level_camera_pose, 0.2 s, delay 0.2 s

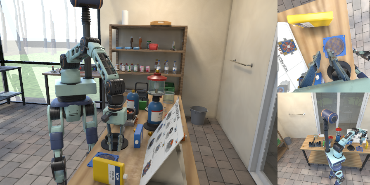R -96 474 798, -1 100 0, -99 -1 15, 26. Base. Camera 573, 1 26 97, 100 -3 0
R476618449499600500401499515026 B500500500

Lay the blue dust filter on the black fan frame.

R477624450500600500403500526026
